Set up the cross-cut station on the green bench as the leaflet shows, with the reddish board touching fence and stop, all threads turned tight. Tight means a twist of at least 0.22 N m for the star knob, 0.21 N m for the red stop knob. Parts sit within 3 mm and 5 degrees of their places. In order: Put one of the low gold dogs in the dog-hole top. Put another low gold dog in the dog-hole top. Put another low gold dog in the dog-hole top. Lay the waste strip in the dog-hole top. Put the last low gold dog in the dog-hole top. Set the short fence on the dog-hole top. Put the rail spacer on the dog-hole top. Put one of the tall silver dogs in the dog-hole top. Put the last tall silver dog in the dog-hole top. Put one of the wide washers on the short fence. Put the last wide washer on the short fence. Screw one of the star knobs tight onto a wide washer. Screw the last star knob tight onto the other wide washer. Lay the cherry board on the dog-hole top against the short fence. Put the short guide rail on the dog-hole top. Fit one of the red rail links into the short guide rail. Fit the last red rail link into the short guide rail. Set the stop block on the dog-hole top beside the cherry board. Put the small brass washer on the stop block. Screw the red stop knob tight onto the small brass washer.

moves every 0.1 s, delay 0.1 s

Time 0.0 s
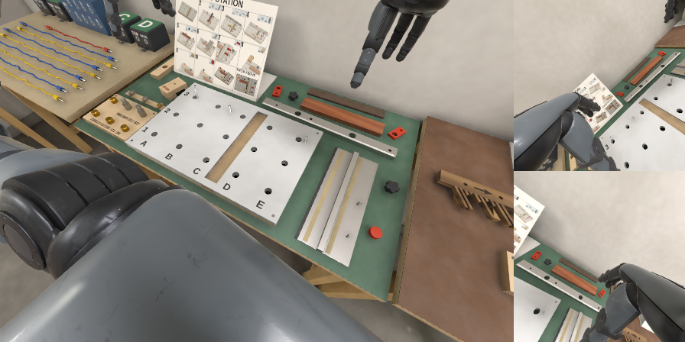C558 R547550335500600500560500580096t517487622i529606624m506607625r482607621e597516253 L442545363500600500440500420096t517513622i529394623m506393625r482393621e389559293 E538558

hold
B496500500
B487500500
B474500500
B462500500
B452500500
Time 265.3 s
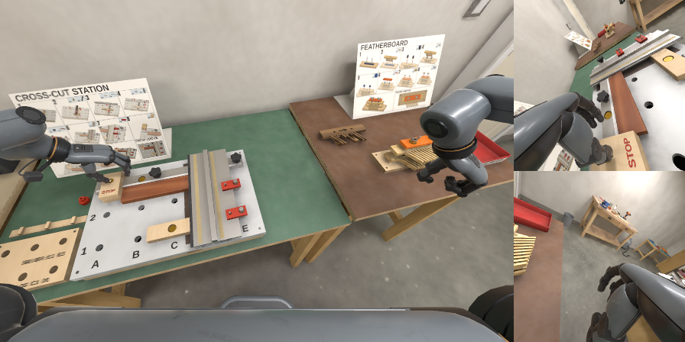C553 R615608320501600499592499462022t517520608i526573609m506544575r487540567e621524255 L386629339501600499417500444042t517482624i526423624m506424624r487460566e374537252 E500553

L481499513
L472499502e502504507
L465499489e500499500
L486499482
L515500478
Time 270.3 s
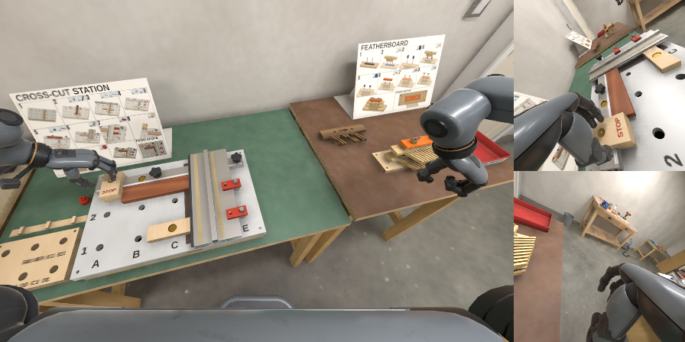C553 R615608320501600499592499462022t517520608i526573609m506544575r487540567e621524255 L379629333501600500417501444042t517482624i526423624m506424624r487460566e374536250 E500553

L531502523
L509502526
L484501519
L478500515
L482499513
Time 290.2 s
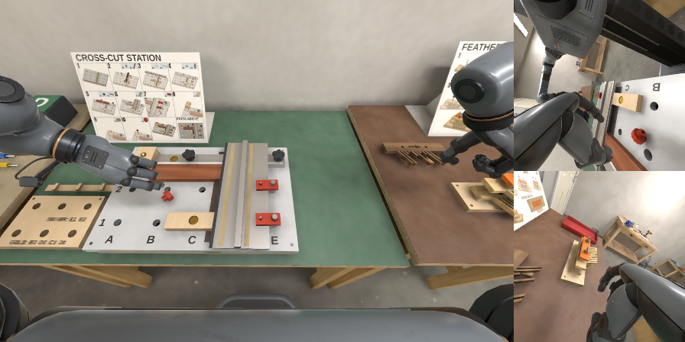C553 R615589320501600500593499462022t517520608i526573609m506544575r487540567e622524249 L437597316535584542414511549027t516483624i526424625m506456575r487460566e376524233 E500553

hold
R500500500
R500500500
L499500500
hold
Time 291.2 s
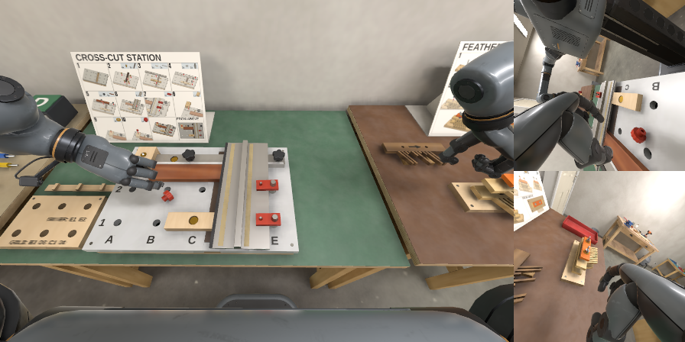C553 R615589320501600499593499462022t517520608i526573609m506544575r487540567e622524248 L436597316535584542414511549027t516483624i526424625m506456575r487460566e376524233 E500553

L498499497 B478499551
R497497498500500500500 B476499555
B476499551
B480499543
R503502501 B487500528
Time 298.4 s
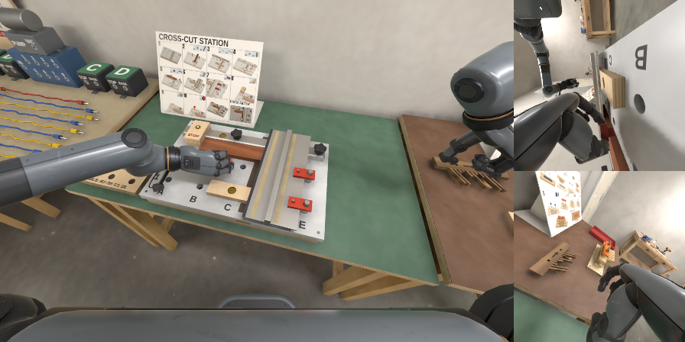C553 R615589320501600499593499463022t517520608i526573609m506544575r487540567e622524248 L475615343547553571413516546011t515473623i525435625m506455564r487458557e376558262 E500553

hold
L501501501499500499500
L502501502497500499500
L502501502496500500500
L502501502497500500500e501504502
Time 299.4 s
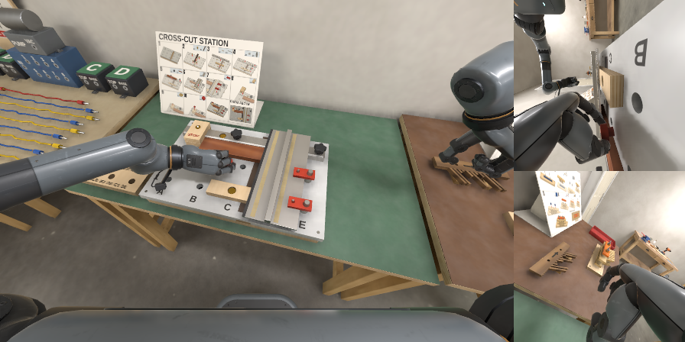C553 R615589320501600499593499463022t517520608i526573609m506544575r487540567e622524248 L476617344548556568413519545011t516473623i525434625m506455563r486457556e377560264 E500553

hold
L500500500
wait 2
L500501500
L500503500
L500505500
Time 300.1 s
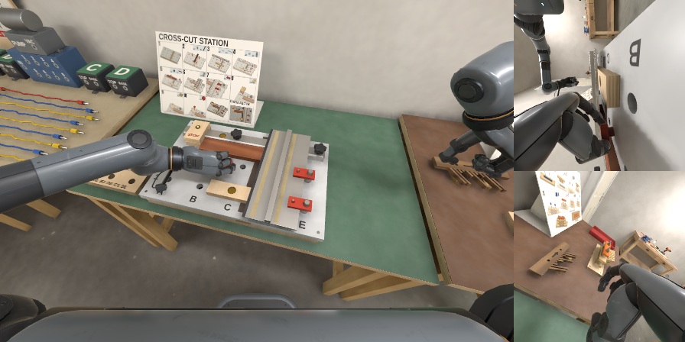C553 R615589320501600499593499463022t517520608i526573609m506544575r487540567e622524248 L476618344548556568413519545011t516473623i525434625m506455563r486457556e377561264 E500553

L500505500
L500499500
L500499500
hold
hold
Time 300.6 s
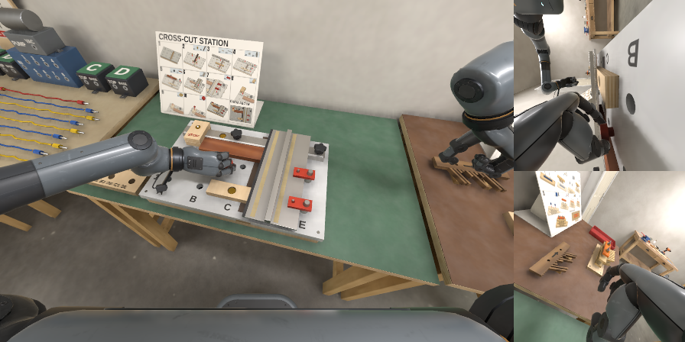C553 R615589320501600499593499463022t517520608i526573609m506544575r487540567e622524248 L476618344548556568413519545011t516473623i525434625m506455563r486457556e377561263 E500553

hold
hold
hold
L500502500
L500503500
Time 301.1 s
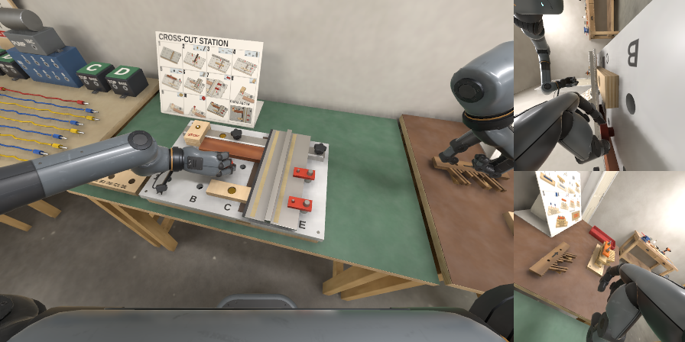C553 R615589320501600499593499463022t517520608i526573609m506544575r487540567e622524248 L476618344548556568413519545011t516473623i525434625m506455563r486457556e377562264 E500553

L500504501499500500500
L500500500t506484496i499517494
L500499500500500500500
hold
hold
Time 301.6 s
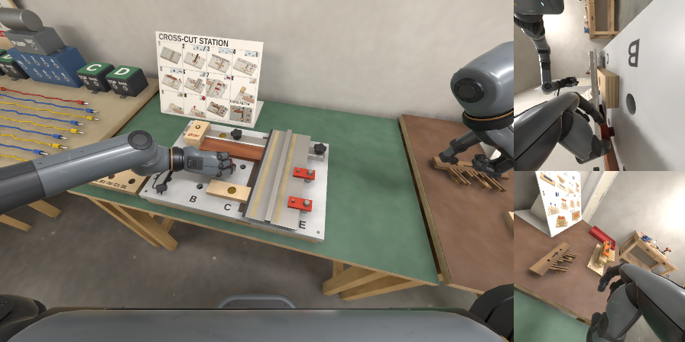C553 R615589320501600499593499463022t517520608i526573609m506544575r487540567e622524248 L476618344548556568413520545012t517473623i525435625m506455563r486457556e377562263 E500553

hold
hold
L500501500t502491498i499509497
L500502500t500501500i500501500
L500501500i500499500
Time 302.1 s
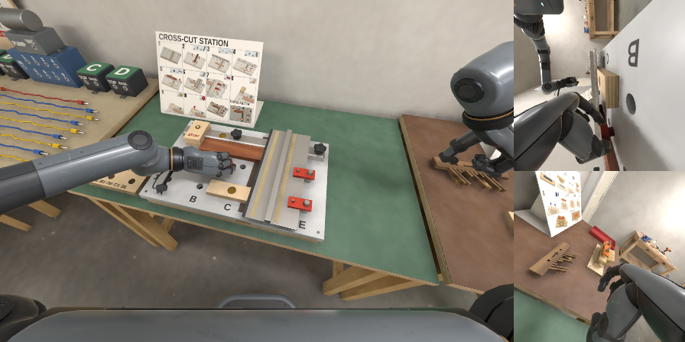C553 R615589320501600499593499463022t517520608i526573609m506544575r487540567e622524248 L476618344548556568413520545012t517473624i525434625m506455563r486457556e377562264 E500553

Lt501502500i500499500
Lt501502500i500498500
L500498501t501503500i500498500
L499491500t500508500i501491500m500501504r500501504
L499485498m500500506r500503506
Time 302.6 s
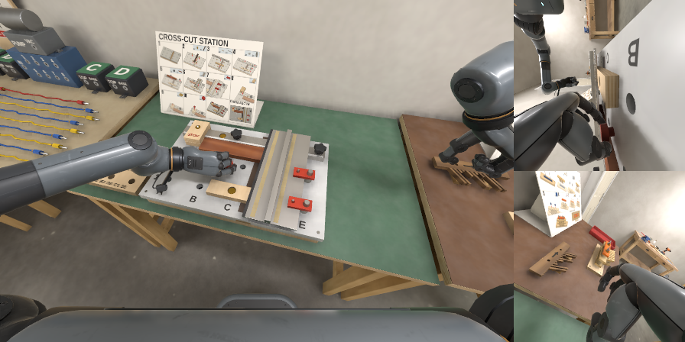C553 R615589320501600499593499463022t517520608i526573609m506544575r487540567e622524248 L476617344548556568413520545017t517477624i525431625m506455563r486457556e377562263 E500553

L500491498i501494500m500500506r500503507
L500501500m500500506r500501506
L500504501m500500506r500500505
hold
Lm500500503
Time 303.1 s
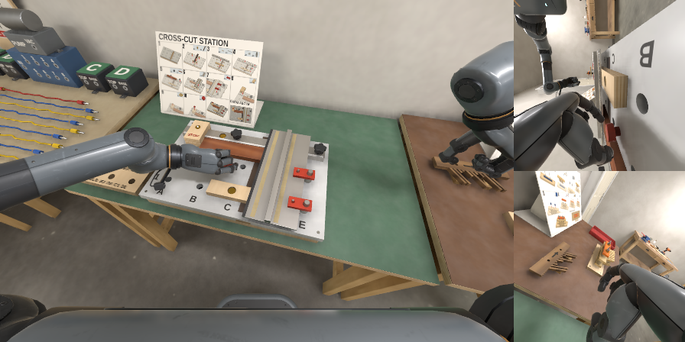C553 R615589320501600499593499463022t517520608i526573609m506544575r487540567e622524248 L476615344548556568413520545027t517484624i526424625m506456573r487460565e376560263 E500553

hold
hold
Lt500503501i500495501m500500505
Lt500512501i501486501m500495522
Lt500521500i502479500m500472543
Lt500525498i502475498m500448544
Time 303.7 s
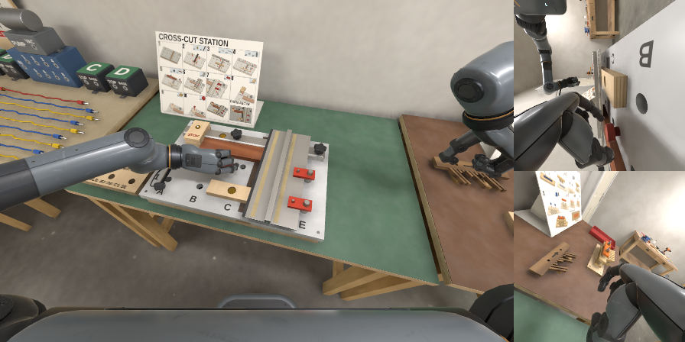C553 R615589320501600499593499463022t517520608i526573609m506544575r487540567e622524248 L476615344548556568413520545033t517487624i527419626m506456581r487460566e376560263 E500553

Lt500519497m500447528
Lm500461508
Lm500480500
hold
hold
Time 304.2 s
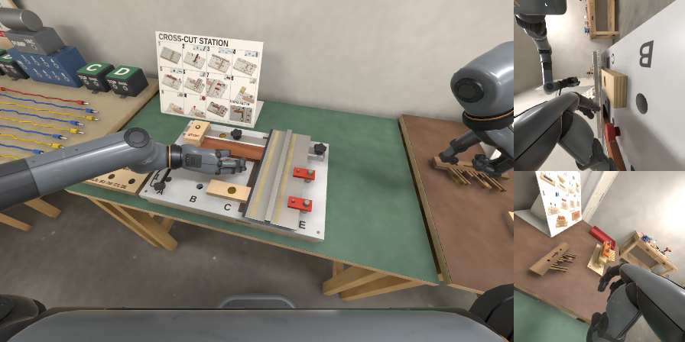C553 R615589320501600499593499463022t517520608i526573609m506544575r487540567e622524248 L476615344548556568413520545096t517513622i529394623m506396625r487460566e376560263 E500553

L501497500493499505500t500490502i499508501m500505500
L502493501486498510500t500484502i499514501m500511500
L502489502480497515500t500483501i499515501m500512500
L502489502475496517500t500488500i499512500m500512500
L501488503472495518500t500490500i499512500m500512500e517474529
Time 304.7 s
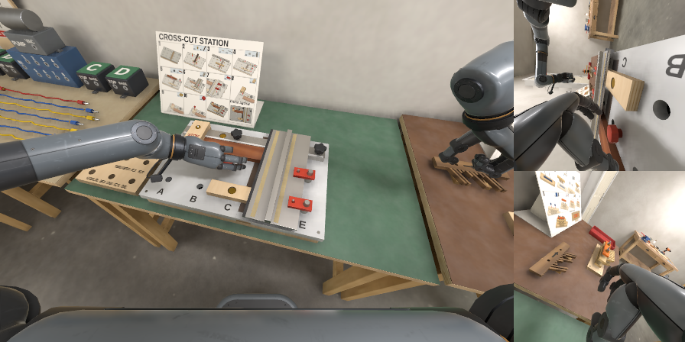C553 R615589320501600499593499463022t517520608i526573609m506544575r487540567e622524248 L476614344538573556410516540078t517499624i528407625m506402625r487460566e378550270 E500553

L501489504470494518500t500491500i499512500m500512500e523482535
L501490504470495517500t500490500i499506500m500512500
L502492503472496515500t500495500i500505500m500510500
L502499502480497510500t500497500i500503500m500505500
L501506501488498506500t500501500i500501500m500501500
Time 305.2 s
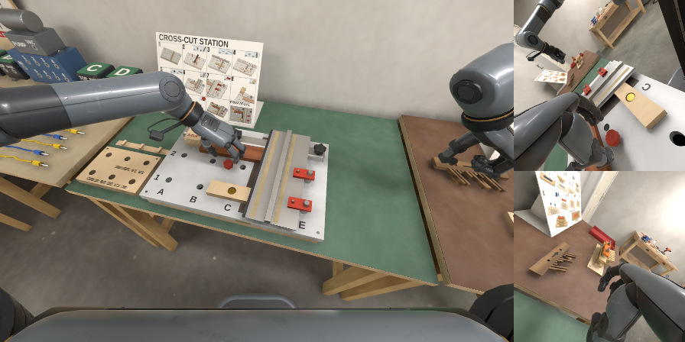C553 R615589320501600499593499463022t517520608i526573609m506544575r487540567e622524248 L476610344506599510404503527049t517485624i527421625m506420625r487460566e390542287 E500553

L500507500494499503500t500495499i500503499m500502499r500500499
Lt500498500i500501500m500502500r500500501
Lt500495500i500503500m500504500r500500499
Lt500501500i500500501m500501500r500500501
Lt500501500
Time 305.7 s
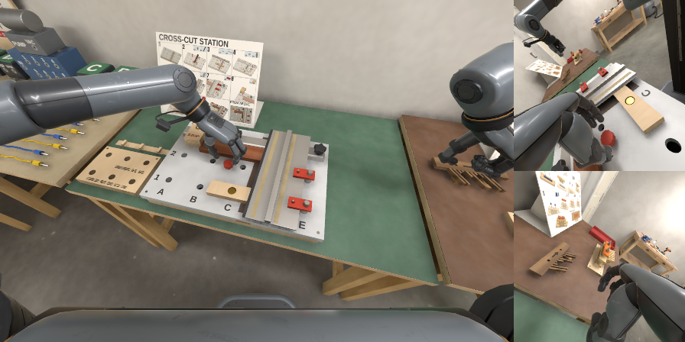C553 R615589320501600499593499463022t517520608i526573609m506544575r487540567e622524248 L476612344500600498403501525042t517482623i526424624m506424625r487460567e394543291 E500553

Li500499500m500499500
hold
hold
L502508501
L503516502t500497500i500503500m500503500
L502518501t500492500i499509500m500508500
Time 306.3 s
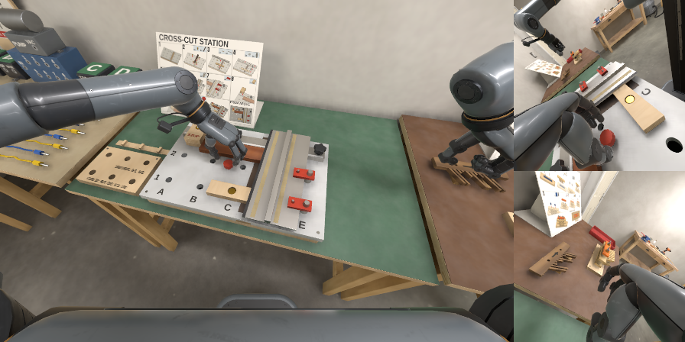C553 R615589320501600499593499463022t517520608i526573609m506544575r487540567e622524249 L476614344500600498403501525043t517483623i526424625m506424624r487460567e394544292 E500553

L501515500t500488500i499512500m500512500e503503503
L500508500t500489500i499512500m500512500
L500503500t500490500i499508500m500511500
Lt500501500i500502500m500501500
Lt501495499i500503499m500501499r500500499
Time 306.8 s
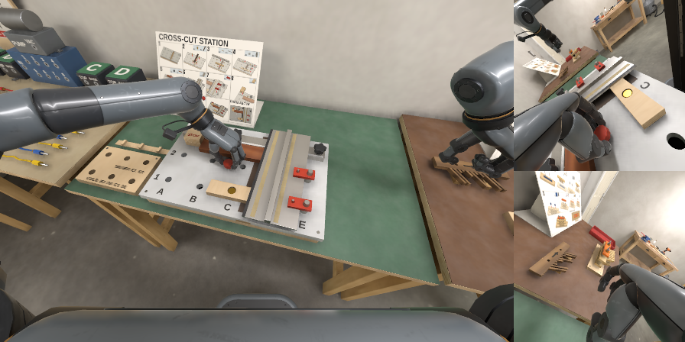C553 R615589320501600499593499463022t517520608i526573609m506544575r487540567e622524249 L477619345501600499403501525023t516475624i525435626m506436626r487460567e395546293 E500553

Lt501489497i500505498m500502498r500500497
L499501500t502485496i499507498m500505498
Lm500505498r500500497
Lt502486497i499509498m500507498r500500497
Lr500500497
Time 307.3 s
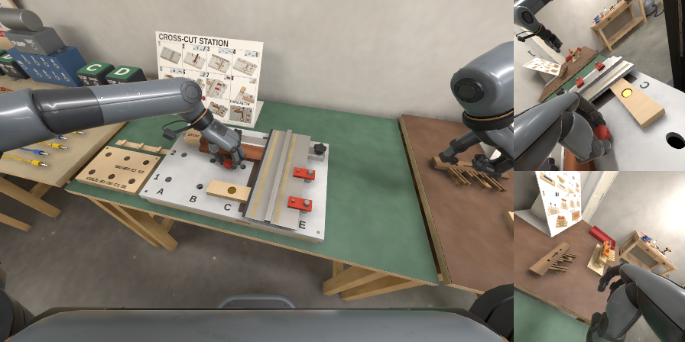C553 R615589320501600499593499463022t517520608i526573609m506544575r487540567e622524248 L476619344500600498403501525022t517473623i525434625m506436625r487460564e395546293 E500553

Lr500500497
L500499500
L499495500r500500497
L498484502500497500500
L495475506500493500500
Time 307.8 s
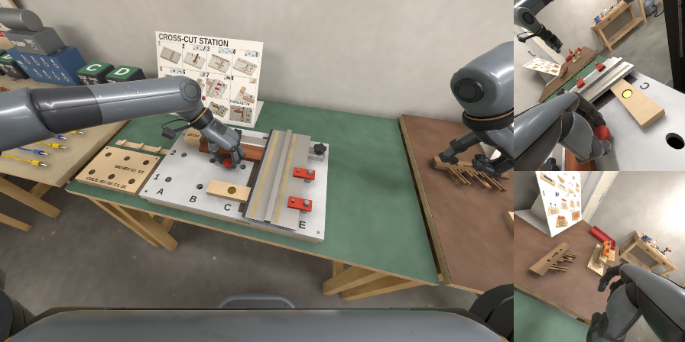C553 R615589320501600499593499463022t517520608i526573609m506544575r487540567e622524248 L476617344500600498403501524022t517474624i525435625m506436625r487460559e395545293 E500553

L488475516500482500500r500499498
L480480526500472500500
L475485530500467500500e488484484
L475488531501465500500r500499499e490483485
L476489531501465500500e494486490
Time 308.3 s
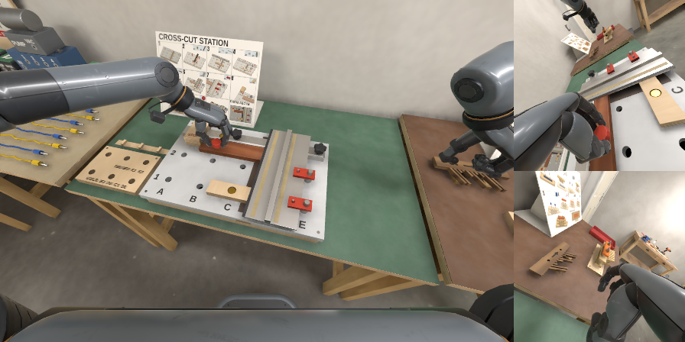C553 R615589320501600499593499463022t517520608i526573609m506544575r487540567e622524248 L467606356501600498402500479022t517474624i525435625m506436625r487459557e390538287 E500553

L476490531501466500500e496488492
L476492531501466500500e498489494
L476494531501465500500
L477496530500466500500
L479500527500470500500
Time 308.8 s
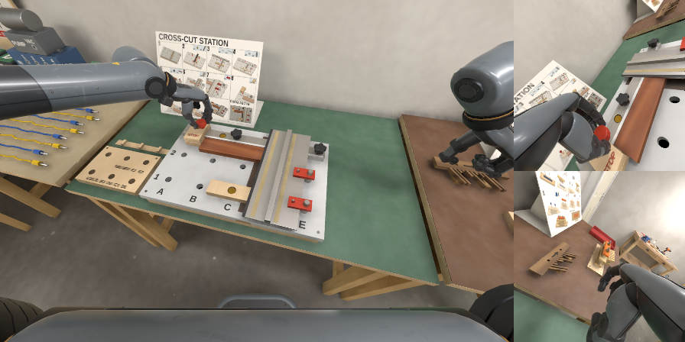C553 R615589320501600499593499463022t517520608i526573609m506544575r487540567e622524248 L453602373501600499436500423022t517474624i525435625m506436625r487458556e388532283 E500553

L486509519501480500500
L492516510501489500500
L497512503
hold
hold
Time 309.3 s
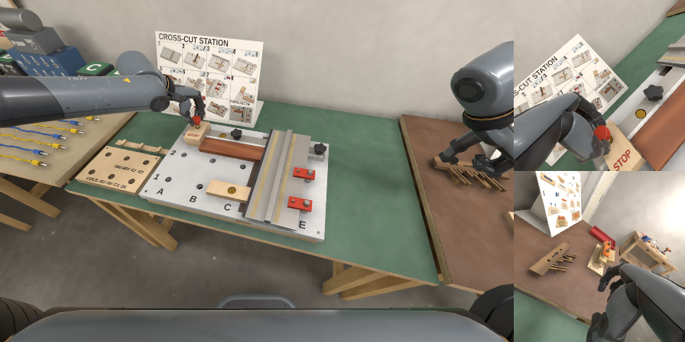C553 R615589320501600499593499463022t517520608i526573609m506544575r487540567e622524248 L448606380502600500459501409022t517474624i525435625m506436625r487458556e390534285 E500553

hold
hold
hold
L499501501
L499502502
L499503502
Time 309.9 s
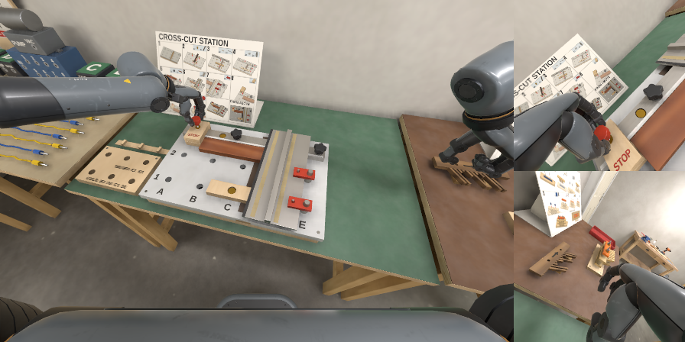C553 R615589320501600499593499463022t517520608i526573609m506544575r487540567e622524248 L448606381502600500458501409022t517474624i525435625m506436625r487458556e390534285 E500553

L499503501499500501500
hold
hold
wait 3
L500500501
hold
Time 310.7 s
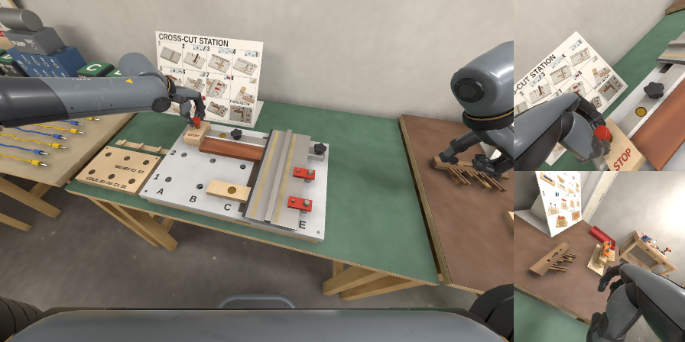C553 R615589320501600499593499463022t517520608i526573609m506544575r487540567e622524248 L447607381501600499458500409022t517474624i525435625m506436625r487458556e390534286 E500553

L500501500
L500502500
L500503500
L499503500
hold
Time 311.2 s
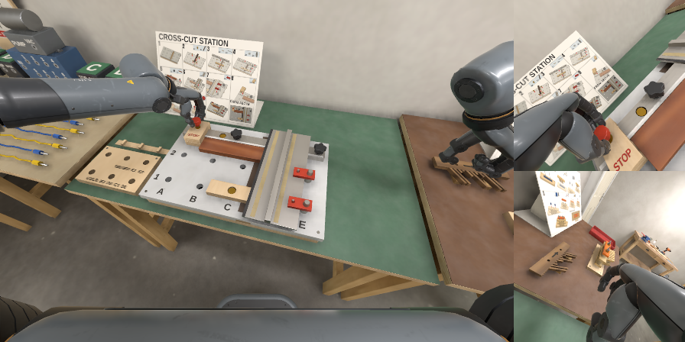C553 R615589320501600499593499463022t517520608i526573609m506544575r487540567e622524248 L447608381501600499458500409022t517474624i525435625m506436625r487458556e390535286 E500553

L500502501
hold
L500500500
hold
hold
hold
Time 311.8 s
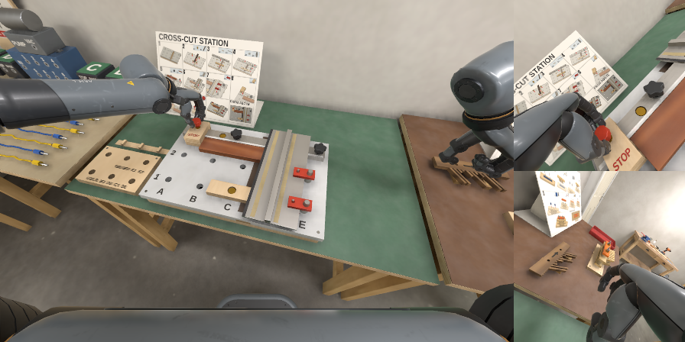C553 R615589320501600499593499463022t517520608i526573609m506544575r487540567e622524248 L447608381501600499458500409021t517474624i525436625m506438624r487458556e390535286 E500553

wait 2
L499501500500513500500m500503499r500499500
L499502501500527500500
L499502501500531500500
L499502500499532500500
L499502500499533500500
